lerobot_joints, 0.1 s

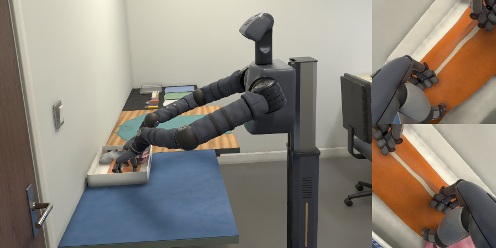R joints 62 38 -79 82 46 -49 40, 647 -180 23, 2 0 -100, 97 24 2, 38, tips 15 20 124, 21 73 125, 4 73 125, -13 74 122, -27 76 109. L joints 67 11 -86 67 38 -56 54, 655 -14 20, 2 1 -100, -97 25 -2, 38, tips 15 -20 124, 21 -73 126, 4 -73 126, -12 -74 122, -28 -76 109. Torso joints 695. Base. Camera 345 1847 748, 2 -97 -26, -100 0 -6
{"right_j1.pos": 62.4, "right_j2.pos": 38.4, "right_j3.pos": -79.1, "right_j4.pos": 82.0, "right_j5.pos": 45.8, "right_j6.pos": -48.8, "right_j7.pos": 40.0, "right_grip.pos": 40, "right_thumb_x.pos": 15.2, "right_thumb_y.pos": 20.2, "right_thumb_z.pos": 124.2, "right_index_x.pos": 21.1, "right_index_y.pos": 73.1, "right_index_z.pos": 125.4, "right_middle_x.pos": 4.3, "right_middle_y.pos": 73.2, "right_middle_z.pos": 125.0, "right_ring_x.pos": -12.7, "right_ring_y.pos": 74.0, "right_ring_z.pos": 121.7, "right_little_x.pos": -27.4, "right_little_y.pos": 76.1, "right_little_z.pos": 109.1, "left_j1.pos": 67.1, "left_j2.pos": 11.2, "left_j3.pos": -86.0, "left_j4.pos": 67.3, "left_j5.pos": 38.2, "left_j6.pos": -55.8, "left_j7.pos": 54.4, "left_grip.pos": 39, "left_thumb_x.pos": 14.6, "left_thumb_y.pos": -20.1, "left_thumb_z.pos": 124.2, "left_index_x.pos": 21.0, "left_index_y.pos": -72.9, "left_index_z.pos": 125.6, "left_middle_x.pos": 4.2, "left_middle_y.pos": -73.0, "left_middle_z.pos": 125.6, "left_ring_x.pos": -12.4, "left_ring_y.pos": -74.1, "left_ring_z.pos": 121.6, "left_little_x.pos": -27.9, "left_little_y.pos": -76.0, "left_little_z.pos": 109.2, "t1.pos": 695.1, "forward.pos": 0.0, "left.pos": 0.0, "turn_left.pos": 0.0}

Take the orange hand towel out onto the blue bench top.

{"right_j1.pos": 62.4, "right_j2.pos": 38.3, "right_j3.pos": -79.1, "right_j4.pos": 81.8, "right_j5.pos": 45.9, "right_j6.pos": -48.7, "right_j7.pos": 39.9, "right_grip.pos": 38, "right_thumb_x.pos": 15.2, "right_thumb_y.pos": 22.6, "right_thumb_z.pos": 124.2, "right_index_x.pos": 21.1, "right_index_y.pos": 70.7, "right_index_z.pos": 125.4, "right_middle_x.pos": 4.3, "right_middle_y.pos": 71.2, "right_middle_z.pos": 125.0, "right_ring_x.pos": -12.7, "right_ring_y.pos": 71.5, "right_ring_z.pos": 121.7, "right_little_x.pos": -27.4, "right_little_y.pos": 73.5, "right_little_z.pos": 109.1, "left_j1.pos": 66.8, "left_j2.pos": 11.2, "left_j3.pos": -86.1, "left_j4.pos": 67.0, "left_j5.pos": 38.0, "left_j6.pos": -55.4, "left_j7.pos": 54.4, "left_grip.pos": 38, "left_thumb_x.pos": 14.8, "left_thumb_y.pos": -22.9, "left_thumb_z.pos": 124.2, "left_index_x.pos": 21.0, "left_index_y.pos": -70.0, "left_index_z.pos": 125.6, "left_middle_x.pos": 4.2, "left_middle_y.pos": -70.5, "left_middle_z.pos": 125.6, "left_ring_x.pos": -12.4, "left_ring_y.pos": -71.6, "left_ring_z.pos": 121.6, "left_little_x.pos": -27.8, "left_little_y.pos": -73.4, "left_little_z.pos": 109.2, "t1.pos": 694.8, "forward.pos": 0.0, "left.pos": 0.0, "turn_left.pos": 0.0}
